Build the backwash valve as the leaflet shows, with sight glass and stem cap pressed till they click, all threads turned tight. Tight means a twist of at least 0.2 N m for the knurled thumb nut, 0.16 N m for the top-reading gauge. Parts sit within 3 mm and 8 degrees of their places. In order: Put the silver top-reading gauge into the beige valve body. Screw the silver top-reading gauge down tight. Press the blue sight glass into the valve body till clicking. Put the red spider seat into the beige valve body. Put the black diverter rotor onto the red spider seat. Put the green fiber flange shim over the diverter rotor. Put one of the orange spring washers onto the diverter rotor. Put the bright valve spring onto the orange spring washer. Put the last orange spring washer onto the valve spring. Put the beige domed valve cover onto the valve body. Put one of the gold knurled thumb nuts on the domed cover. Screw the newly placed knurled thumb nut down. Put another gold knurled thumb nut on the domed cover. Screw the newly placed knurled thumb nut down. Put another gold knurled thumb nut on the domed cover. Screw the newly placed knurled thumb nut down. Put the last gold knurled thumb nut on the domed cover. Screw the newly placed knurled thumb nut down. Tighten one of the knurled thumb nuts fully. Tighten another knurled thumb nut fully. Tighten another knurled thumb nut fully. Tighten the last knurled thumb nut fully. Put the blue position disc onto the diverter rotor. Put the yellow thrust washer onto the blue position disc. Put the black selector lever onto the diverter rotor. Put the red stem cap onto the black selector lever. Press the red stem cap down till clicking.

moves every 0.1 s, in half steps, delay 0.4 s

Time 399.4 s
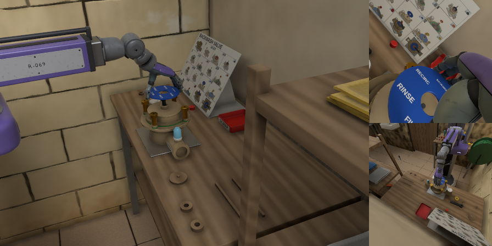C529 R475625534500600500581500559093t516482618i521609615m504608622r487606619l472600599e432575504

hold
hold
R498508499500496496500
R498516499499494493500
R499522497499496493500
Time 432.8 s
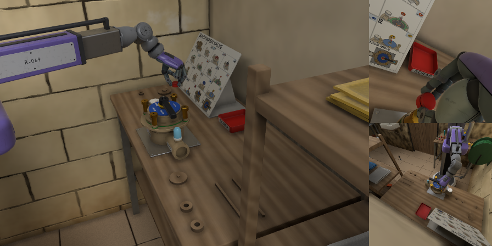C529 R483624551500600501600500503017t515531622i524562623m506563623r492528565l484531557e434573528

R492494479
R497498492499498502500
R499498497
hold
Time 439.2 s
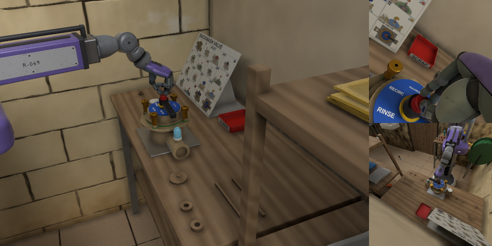C529 R474625533501600501597499523002t516541620i524559622m506557621r491531578l482532570e426575510

R497506497t501506497i499497499m500499500l501500500
R495486496t500488503i500509502m501510503r500500502l500501502
R497482497t499476505i501517502m501518504r500501503
Rt499476505i501517502m501517503l500501502
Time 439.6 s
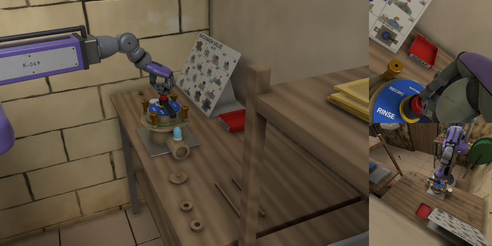C529 R475625533501600501597499523000t516547617i523555621m506554619r492530575l483531567e427575511

Rl500501502
Ri500504499m500504500l500500502
Rt500498500l500500502
R498500499
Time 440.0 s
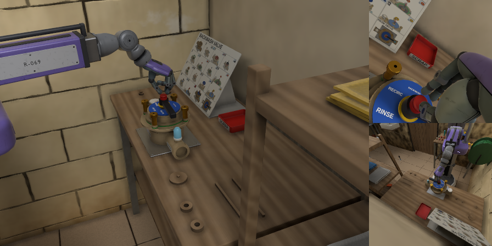C529 R474623533500600500597500523026t515529622i524569624m506569623r492531578l482532568e426573510

R500508500
R501516498
R503522499
R503522499
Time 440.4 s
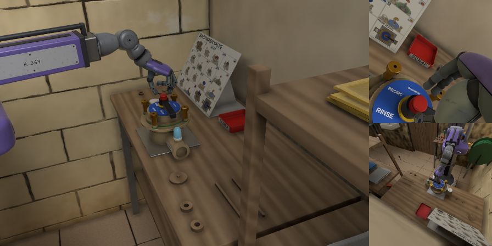C529 R474623533500600500597500523036t515522622i524573623m507573623r492531578l482532570e426573510

hold
R499504497
hold
hold
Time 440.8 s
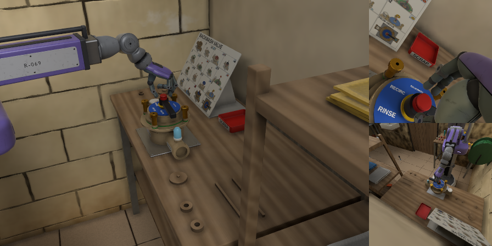C529 R475627533500600500597500523036t515522622i524573623m506573623r492531579l482532570e427576511

hold
Rt500505500i500499501m500496500
Rt500506500i500497501m500495500
Rt500506500i500496500m500495500
Rt500505500i500493500m500495500
Rt500505500i500491499m500495500
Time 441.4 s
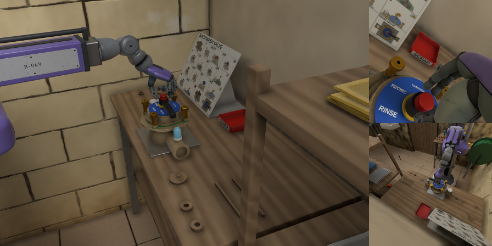C529 R475628533500600500597500523036t515522622i524573623m506573623r492531579l482532570e427577510

Rt500500499m500495500
Ri500498500m500494500
Rt501504499i499498500m500499500
Rt501511498i499497500m500499499r500499497l500500499
